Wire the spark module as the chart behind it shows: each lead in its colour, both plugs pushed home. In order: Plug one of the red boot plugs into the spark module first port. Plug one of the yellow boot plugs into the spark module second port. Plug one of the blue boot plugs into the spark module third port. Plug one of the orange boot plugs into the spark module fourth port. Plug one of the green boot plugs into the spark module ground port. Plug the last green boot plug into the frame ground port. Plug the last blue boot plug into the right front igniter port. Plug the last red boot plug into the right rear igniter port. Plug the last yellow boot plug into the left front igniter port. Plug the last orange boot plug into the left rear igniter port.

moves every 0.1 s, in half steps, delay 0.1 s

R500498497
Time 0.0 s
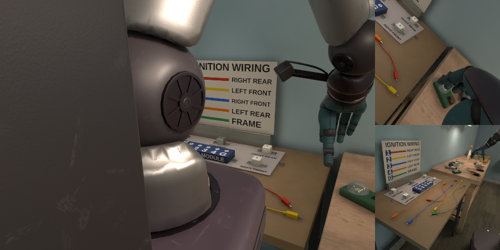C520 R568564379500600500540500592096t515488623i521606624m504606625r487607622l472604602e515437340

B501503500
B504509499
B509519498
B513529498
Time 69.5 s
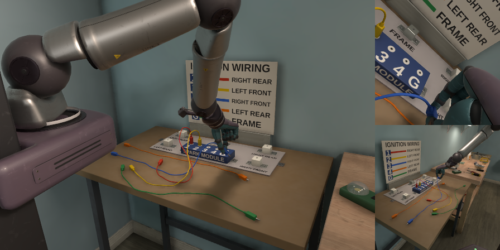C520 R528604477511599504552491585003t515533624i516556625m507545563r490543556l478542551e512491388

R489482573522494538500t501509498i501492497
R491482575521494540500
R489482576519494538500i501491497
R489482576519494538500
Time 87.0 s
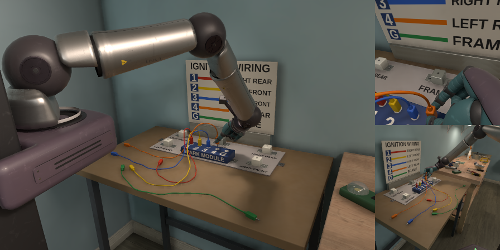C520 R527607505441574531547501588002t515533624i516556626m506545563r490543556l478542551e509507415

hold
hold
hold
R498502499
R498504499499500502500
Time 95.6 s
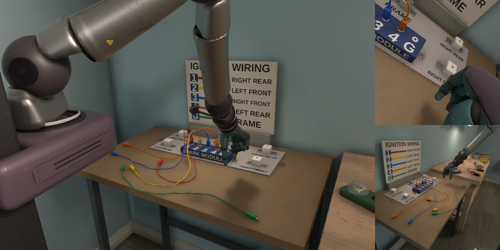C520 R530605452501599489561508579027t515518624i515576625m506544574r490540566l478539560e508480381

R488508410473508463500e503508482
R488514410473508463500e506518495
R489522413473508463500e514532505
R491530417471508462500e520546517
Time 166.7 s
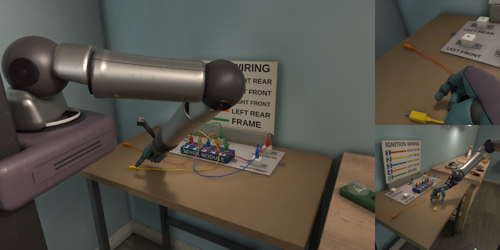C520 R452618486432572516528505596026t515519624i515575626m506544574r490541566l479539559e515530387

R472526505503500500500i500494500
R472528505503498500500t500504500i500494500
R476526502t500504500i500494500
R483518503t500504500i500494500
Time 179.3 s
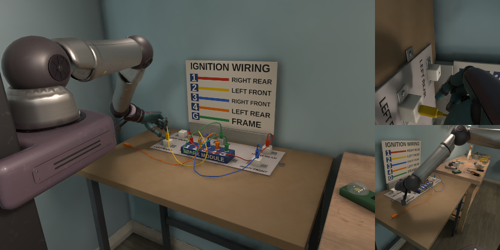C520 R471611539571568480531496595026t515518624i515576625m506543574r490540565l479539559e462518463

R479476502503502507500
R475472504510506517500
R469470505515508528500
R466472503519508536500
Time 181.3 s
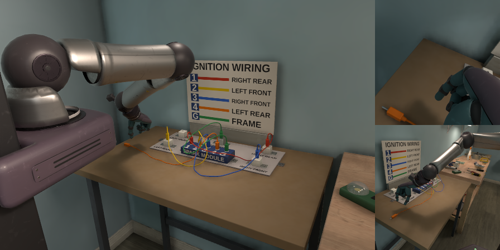C520 R438610538471593524554495584026t515518624i515576625m506543574r490540566l479539559e492523442

R482534504518508543500e515598452
R485530504517508542500e507598449
R489524505516508536500e501588454
R490516503513506527500e498560469
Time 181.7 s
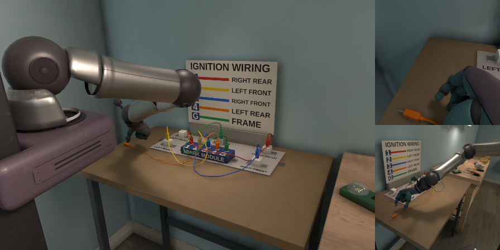C520 R434616540450579535559502581026t515518624i515576625m506543574r490540566l479539559e495540434

R496510502507504517500
R497504500
R500500497502502504500
R500498497
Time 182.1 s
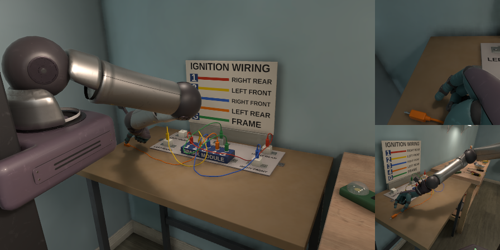C520 R433618540443572539560505580026t515518624i515576625m506543574r490540566l479539559e495548430

hold
hold
hold
R492508504t500503500i500497500
R483518510t500504500i500495500e484500523
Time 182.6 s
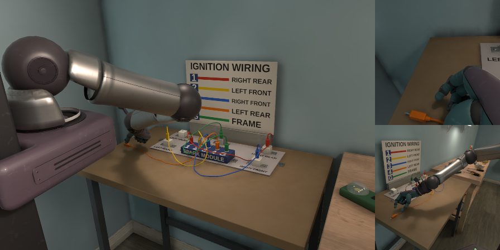C520 R433618541443572540561504579026t515518624i515575625m506543574r490540566l479539559e494549429

R477528515i500495500e475498534
R476530517t500504500i500495500e472504532
R481526513i500495500e476512520
R485520507500498500500t500503500i500495500e482514512
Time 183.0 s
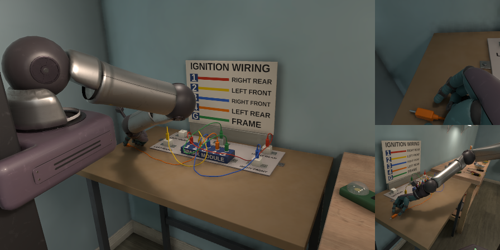C520 R429622543443572540561504579019t515523624i515570625m506543574r490540566l479539559e491549434

Rt500503500i500495500
Rt500503500i500495500
Rt500503500i500495500
Rt500503501i500494500
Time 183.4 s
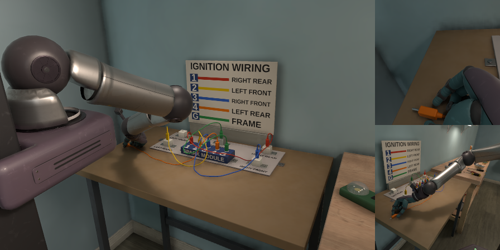C520 R428624544443572540560504580013t515526624i516565626m506543574r490540566l479539559e489551435

Rt500503501i500494500
Rt500504500i500494500
Rt500506500i501494500
Rt500506500i501494500
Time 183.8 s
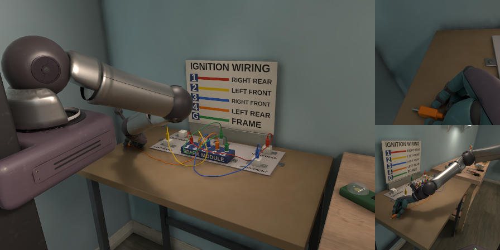C520 R428624544443572540560504580006t515530625i516558626m506543574r490540566l479539559e489551435

Rt500503500i501494500
Rt500505498i501493497m500500499
Rt501511496i502488495m500500497r500500498l500501498
Rt501516494i502485493r500500497l500500497
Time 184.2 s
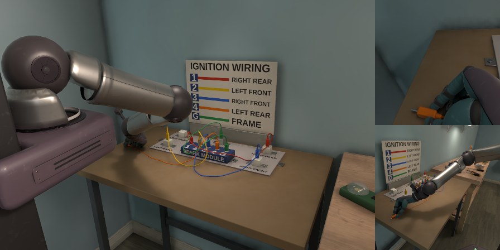C520 R428624544443572539560504580003t515531625i517555626m506543573r490540565l479539559e489551435

R500492497t501514496i502488495m500500497l501500497
R501482498500500497500t500508498i501492497m500500497r500500497l501500497
R504464501497498493500t501506499i501494498m500500497r500500497
R509448501495494489500m500500497l500500498
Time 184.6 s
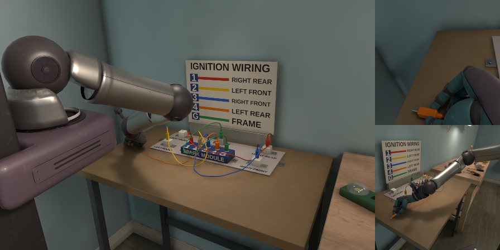C520 R428623544443572539560504580003t515532624i517555626m506544570r490540562l479539556e489550435

R520434507492488480500t501507498m500500497r500500497l500501498
R531432512488482472500m500500497r500501498e498360550
R546438518486480465500t501508498i501493498m500500497
R558450522485480462500t501507498m500501498r499501499l500501499
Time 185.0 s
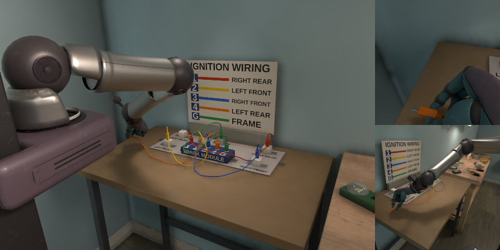C520 R432613546451581531554501584003t515532624i516556626m507544566r491540559l479540553e491533441

R565452522486480461500t501508498i501491497m500501498r499501499
R564450524488482462500t501507498i501493497l500501499
R559444521489482460500i501492497r500501499e438388534
R556440521489484460500i501493498r500501499e436402528
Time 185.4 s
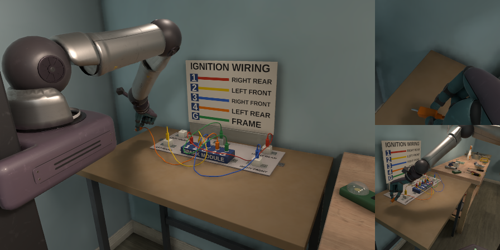C520 R444605550468593519543496590004t515532624i516555626m507545564r490541558l479541552e484508450

R553438519488484459500e439420523
R553438519488486459500
R552440517488486459500
R553442516489486460500m500500501
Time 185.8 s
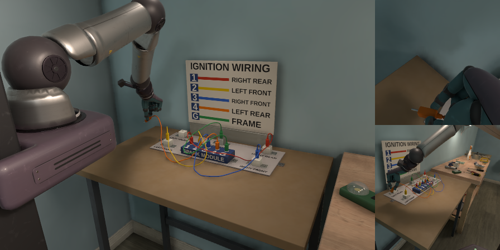C520 R454594553491599510533493594003t515532624i516556626m507545564r490542557l479541552e473492453

R554446517490484459500
R560452519490484459500
R564466521489484457500
R568480522489484457500
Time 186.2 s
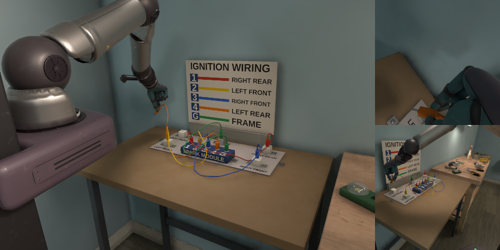C520 R467585558519598504521492598003t515532624i516556626m507545565r490542557l479541552e469487454

R565508520490484459500
R559534518492484460500t501509498i502490497m500500499
R551554515492482460500t501510497i502489496r500501499l500500499
R545564513492482460500t501512497i502487495m500500498
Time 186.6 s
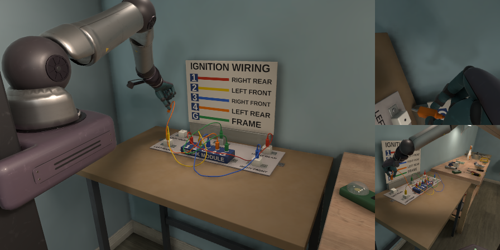C520 R477587561540592501510494599003t516532624i516555626m507545565r490542557l479541552e466491457

R539568508492482460500t501513496i502486494
R535570506494482461500t501515495i502485494
R528562503495480462500i503486494
R522554501497480466500t501513496i502488495r500501499l500501500
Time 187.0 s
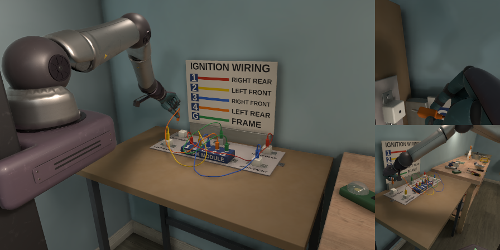C520 R485599563561580503498498600003t515532624i516555626m507545563r490543556l478541551e461502462

R513538499498484472500t501511497i502490496
R508524499500490480500t501506499i501494498
R504510498500494490500i501493498m500500501r500500501l501500500
R501504496r500499501l501499501
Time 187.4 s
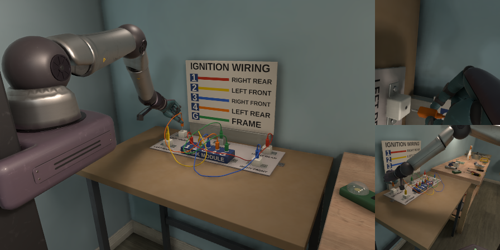C520 R488606564572569508489501599003t516532624i517556626m507545563r490543556l478542551e457509465

hold
hold
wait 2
R501502498
R501504498
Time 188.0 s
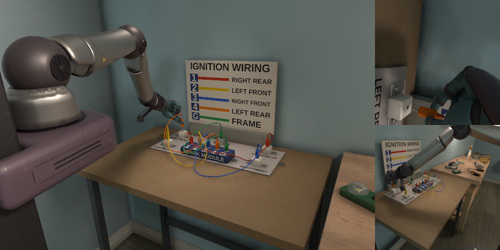C520 R488606564572568508488501599004t516532625i516556626m507545564r490542557l479541552e457510465

R501506498
R501504498
R502506497
R501506496
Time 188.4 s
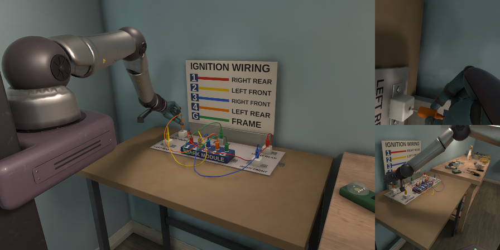C520 R488607564572568508488501599004t516532625i516556626m507545564r490542557l479541552e457511465

R501508496
R501508496
R502508497
R502508497
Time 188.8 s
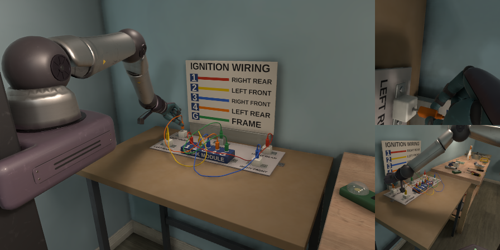C520 R488609564573568508488501599004t515532625i516556626m507545564r490542557l479541552e456513465

Rt501508498m500500501
R501496496t502510497i502490496m499500500
R501496496m500500499
Rr499501499l500501499
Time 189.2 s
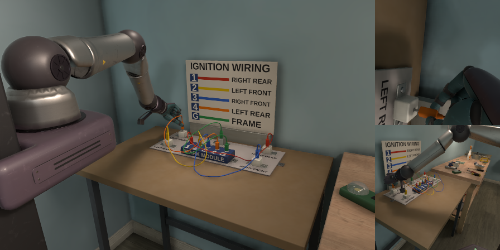C520 R488609564572568508488501599003t515532624i516556626m506545564r490542557l479541552e456513465

hold
hold
hold
Rt501506498i501493498
R498498496m500500501r500499500l500499501
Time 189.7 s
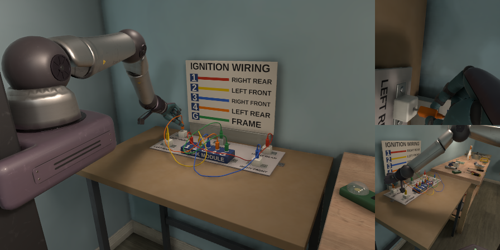C520 R488609564572568508488501599003t516532624i517556625m507545563r489543556l478542551e456513465

R498500496r500499501
R501504496
R501508496
R502512494502500501500t501507498i501492497
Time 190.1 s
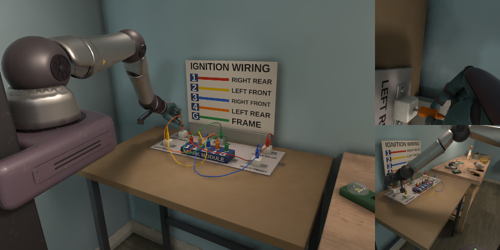C520 R488609564573568508488501599003t516532624i516556626m507545564r490542557l478541552e456513465

R502516494t501509498i501491497l501500500
R503520492t502510497i502489496m500500499r500501499
R504522491t503512497i502488496l501501499
R503520490t503513497i502486495
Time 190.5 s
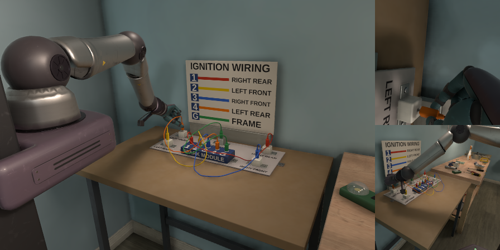C520 R488611564572568509488499599003t514533624i516556626m507545563r490543557l478541552e456515465

Rt504514496i503485494
R501518491i503484494
hold
hold
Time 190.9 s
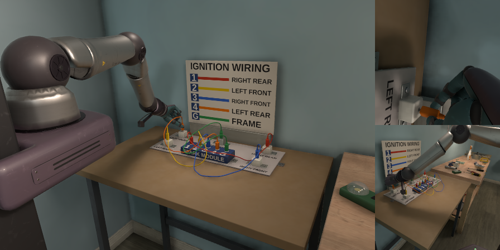C520 R488611564573568509488499599002t514533624i517556626m507545563r490543556l478542551e456515465

hold
R500520490t506520493i504478490
R499524487t506522492i504476489
R499526487
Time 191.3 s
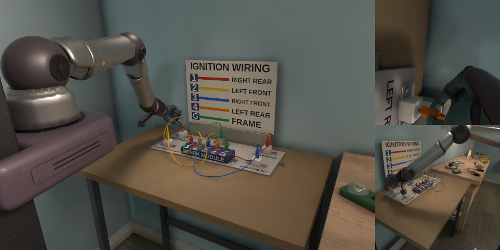C520 R488611564573568509488499599002t514533624i516556626m507545563r490543556l478542551e456515466

R501528486t504522492
R502528487
hold
hold
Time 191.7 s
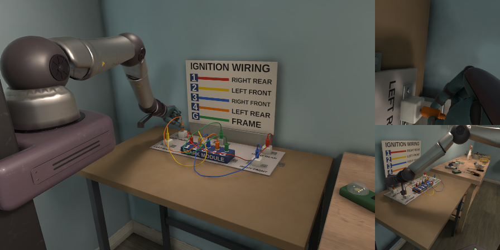C520 R488612563573568510488499599001t513534623i516556626m507545563r490543556l478542551e456516466

hold
hold
R500512490
R500504493
R499498494
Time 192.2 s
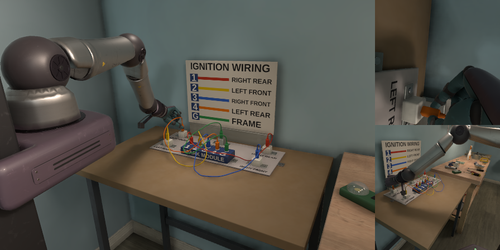C520 R488613563573568509488499599001t513534623i516556626m507545563r490543556l478542551e456516466

R499492494
R499492494
hold
hold
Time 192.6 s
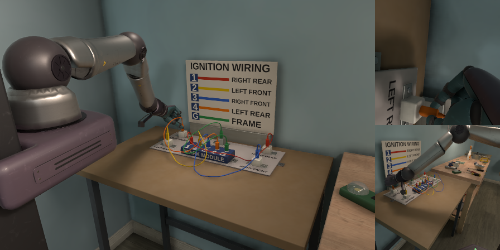C520 R488612564572569509488500599002t515534624i517556626m507545563r490543556l478542551e456515465

R501496496t502522491
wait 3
Rt501519493i503479491
Rt500508498i501491497
Rt500499500i500501500
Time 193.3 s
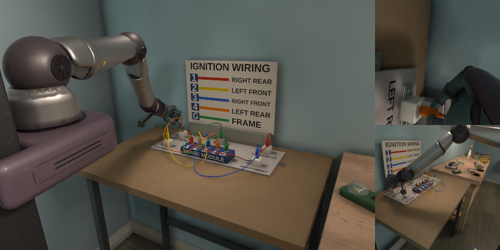C520 R488612564572569509488500599002t514534624i516556626m507545563r490543556l478542551e456515465

Rt501497500i501503500
Rt500496500i500504500
Rt500486500i499516499m500500502r500498503l500498502
Rt500476500i499528498m500499507r500499503l500499503
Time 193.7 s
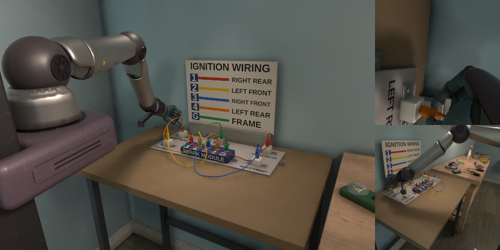C520 R488612563572569509488500599011t515528624i516563626m507545563r490543557l478542551e456514465

Rt500474500i499529499m500500505r500498507l501498506
Rt500483500i499519500m500500506l500500504
Rm499500505r500500504l500500503
Ri500501500r500500502l500500502
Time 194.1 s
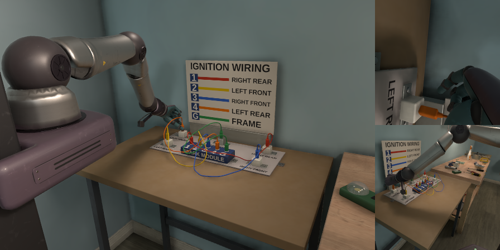C520 R488612563572569509488500599048t515504624i515591625m507544570r490541563l478540557e456515465

Rm500499503r500500502
hold
Rm500500501l500500501
R500498497r500499501
R494492495l501499501
R483482493
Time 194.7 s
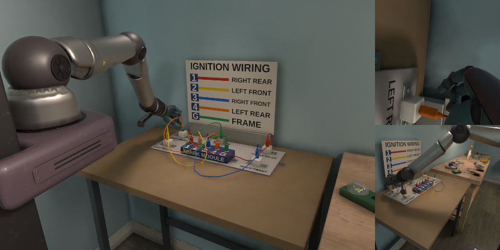C520 R488612563572569509488500599049t515503624i515591625m506544574r490540566l478540559e456515465

R465460487
R448442480
R438422463
R436412442
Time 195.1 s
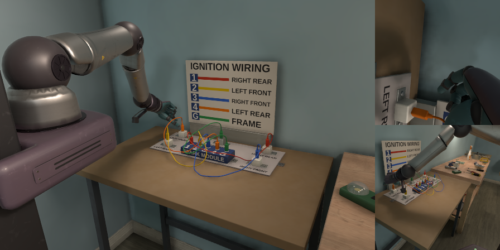C520 R480603560572569509488500599049t515503624i515591625m506544574r490540566l479539559e454503465

R442404423
R446402414
R447402413e493386455
R447404413e489392450
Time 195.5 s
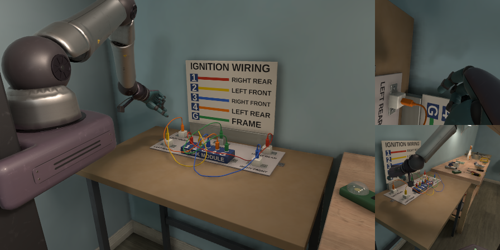C520 R471588549572569509488499599049t515503624i515591625m506544574r490540566l479539559e453486461

R444416410e487404449
R443430405
R443452407
R451472418
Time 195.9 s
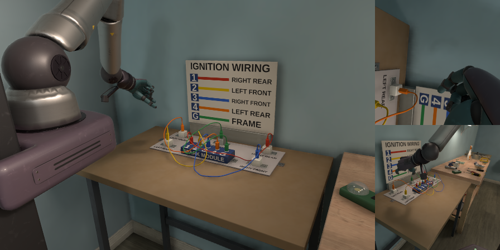C520 R460574533572569509488499599049t515503624i515591625m506544574r490540566l479539559e451468452

R461488438
R474496457
R489500475
R497500488
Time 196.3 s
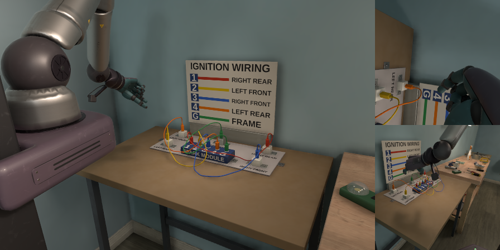C520 R453572523572569509488500599049t515503624i515591625m506544574r490540566l479539559e447461447

hold
hold
hold
hold
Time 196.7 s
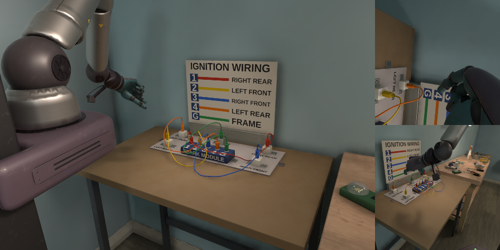C520 R453572522572569509488500599049t515503624i515591625m506544574r490540566l479539559e447461447

hold
hold
hold
hold
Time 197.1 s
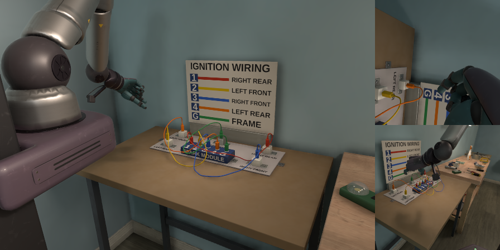C520 R453572522572569509488500599049t515503624i515591625m506544574r490540566l479539559e447461447

done
